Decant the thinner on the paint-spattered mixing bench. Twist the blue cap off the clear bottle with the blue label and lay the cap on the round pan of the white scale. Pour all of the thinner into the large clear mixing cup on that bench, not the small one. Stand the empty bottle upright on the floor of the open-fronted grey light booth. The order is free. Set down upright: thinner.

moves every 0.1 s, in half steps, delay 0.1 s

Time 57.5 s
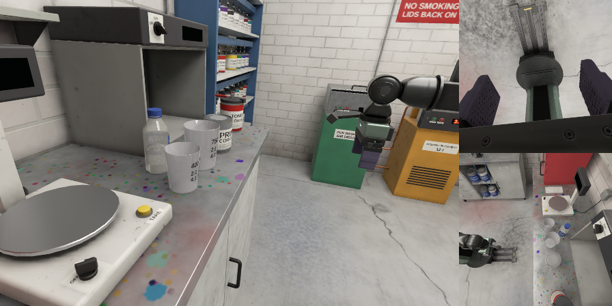C523 R594569402500600500529500596094e617520392

hold
R500496500
R500486500e500486500
R500470500e500470500
R500456500e500460500
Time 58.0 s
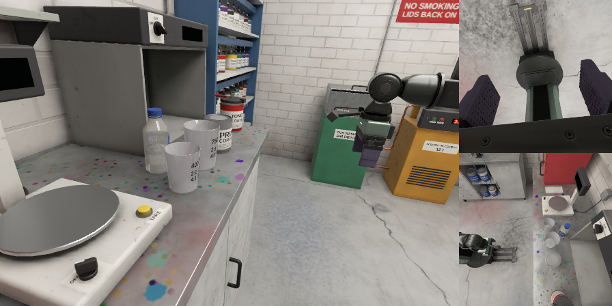C523 R594566402500600500529500596094e617519392

R500448500e500456500
R500442500e500456500
R500442500e500458500
R500446500e500458500
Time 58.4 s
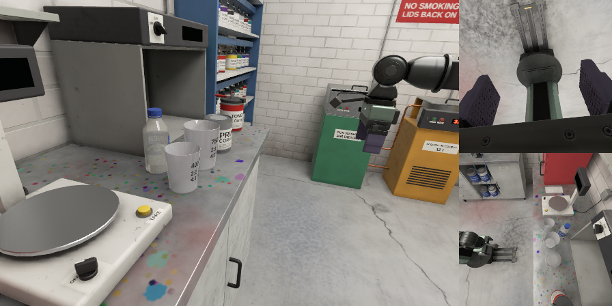C523 R594555402500600500529500596094e617506392

R500446500e500458500
R500444500e500458500
R500444500e500458500
R500444500e500458500
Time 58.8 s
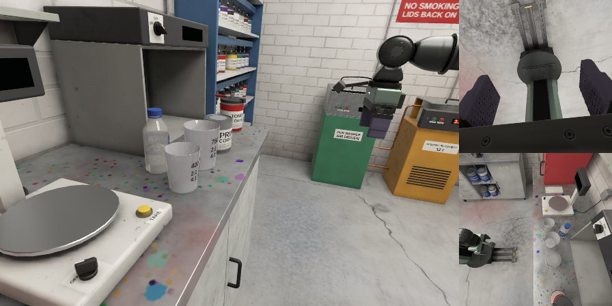C523 R594546402500600500529500596094e617499392

R500450500e500458500
R500460500e500460500
R500478500e500478500
hold
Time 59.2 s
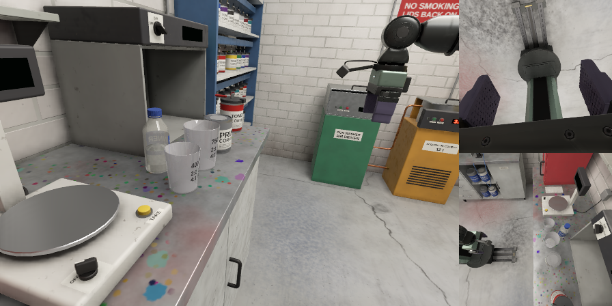C523 R594537402500600500529500596094e617489392

hold
B501500500
B507500500
B517500500
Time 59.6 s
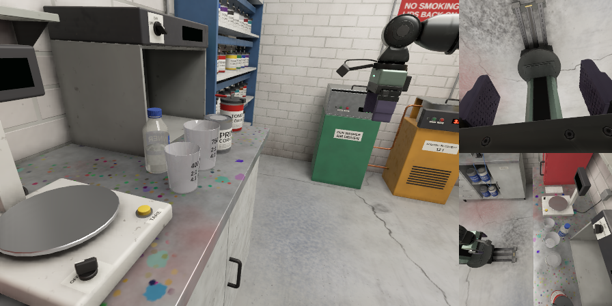C523 R593537403500600500529500596094e616489392

B527500500
B537500500
B545500500
B552500500
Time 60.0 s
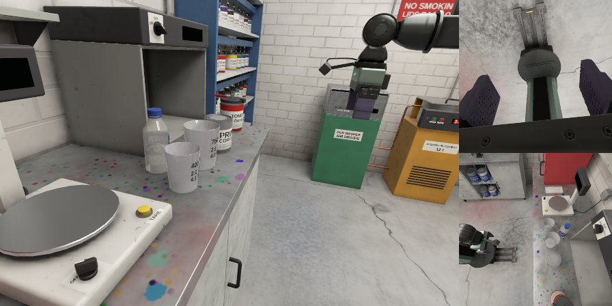C523 R581537406500600500529500596094e606489395

B558500500
B562500499
B564500499
B566500500
